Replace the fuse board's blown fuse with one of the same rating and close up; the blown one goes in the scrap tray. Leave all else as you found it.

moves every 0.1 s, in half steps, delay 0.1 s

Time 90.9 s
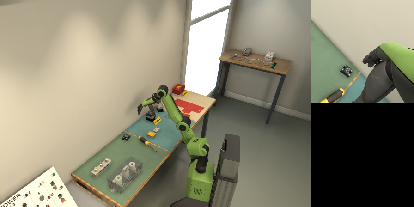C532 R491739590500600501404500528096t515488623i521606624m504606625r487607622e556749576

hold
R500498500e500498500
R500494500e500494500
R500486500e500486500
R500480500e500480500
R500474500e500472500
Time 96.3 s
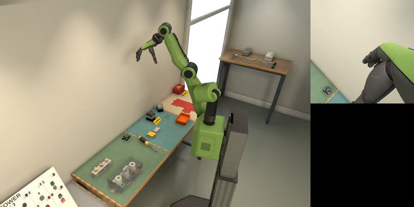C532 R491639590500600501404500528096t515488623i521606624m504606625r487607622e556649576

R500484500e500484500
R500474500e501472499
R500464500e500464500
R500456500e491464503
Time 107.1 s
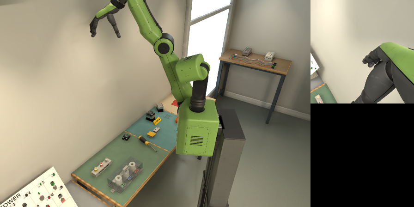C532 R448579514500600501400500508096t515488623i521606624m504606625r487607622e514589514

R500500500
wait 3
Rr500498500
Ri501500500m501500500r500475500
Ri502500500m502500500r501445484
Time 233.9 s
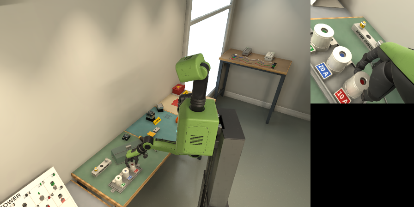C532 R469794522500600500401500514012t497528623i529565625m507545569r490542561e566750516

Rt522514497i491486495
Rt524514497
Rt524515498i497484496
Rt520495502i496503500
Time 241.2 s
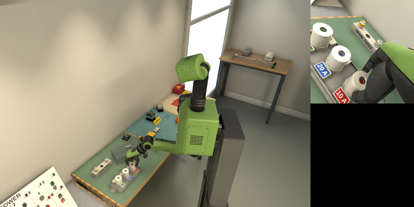C532 R469794522500600500401500515022t515521624i515571625m507544571r490541563e566750517

Rm500500497r500500497
Rm500500497
Rm500500497r500501497
hold
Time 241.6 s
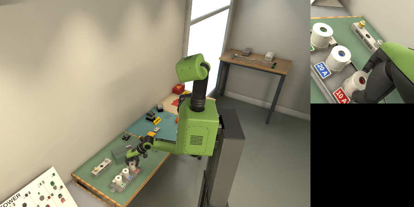C532 R469794522500600500401500515021t515521624i515571626m507544567r490541559e566750517

Rm500500497r500501498
hold
hold
Rm500501499r500501499
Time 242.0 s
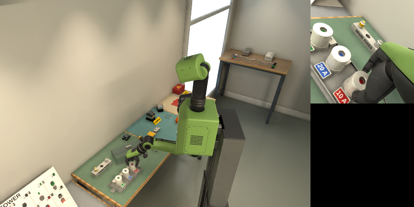C532 R469794522500600500401500515021t515521624i515571626m507544563r490542556e566750517

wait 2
Rt500509498i501491498
Rt500499500i500499500m500499500
Rt500499500i500501500
Rt500498500i500503500
Rt500497500i500504500
Rt500493500i500508500m500500503r500499503
Ri500508500m500499506r500499505
Ri500505500m500500508r500499505
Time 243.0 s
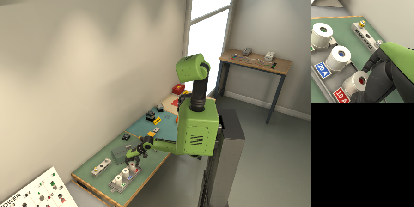C532 R469794522500600500401500515029t515516625i515577626m507544563r490542556e566750517

Rt500499500m500500506r500499506
Rm500500505r500499505
R501492499r500499504
R501480499
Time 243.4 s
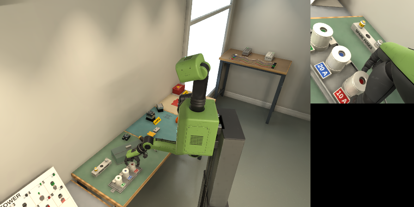C532 R469794522500600500401500515035t515512624i515581626m507543572r490541564e566750517

R499462499
R499446499m499501501
R500444500
R500456500
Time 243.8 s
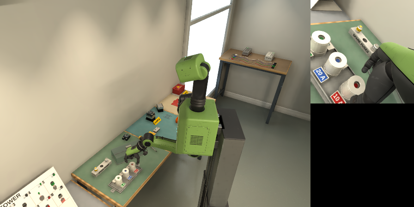C532 R469786522500600500401500515035t515512625i515581626m506543574r490540566e566750517

R500472500
hold
hold
hold
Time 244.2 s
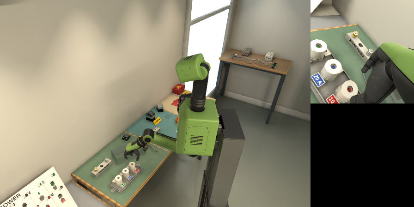C532 R469779522500600500401500515036t515512625i515581626m506544574r490540566e564750517

Rt500499500i501501500m500500501
Rt500494501i502507501m500500512
Rt500486500i505516500m499509532
Rt500480499i506518499m499538545
Rt500482498i507516498m501559536
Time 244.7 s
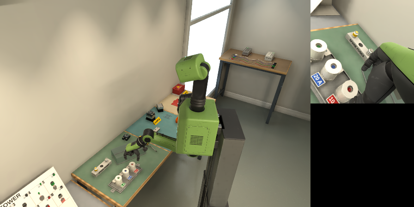C532 R469780522500600500401500515046t515506625i517590627m505544590r490540566e564750517

Rm502550516
Rm502528502
hold
Rm500503500
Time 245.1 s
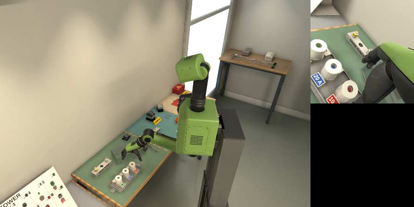C532 R469780522500600500401500515096t515488623i524606624m506604626r490540566e564750517

R498498507500502500500t500512501i500492501m500490500
R498496518500508503500t500516501i500488501m500488500
R498494532499514504500t500514501i500487501m500489500
R499494542496522507500t500512500i500489500m500488500
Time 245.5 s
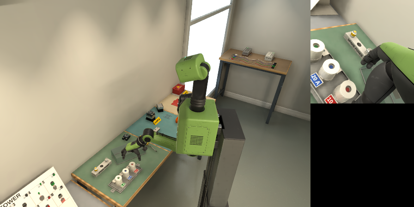C532 R469779524499600500402499518084t515499624i524597626m507598625r490540566e564750519

R499492548493528510500t500513500i500489500m500488500
R499492548490530510500t500513500i500490500m500488500
R498492547490530510500t500511500i500489500m500488500
R498494544488530511500t500509500i500488500m500488500
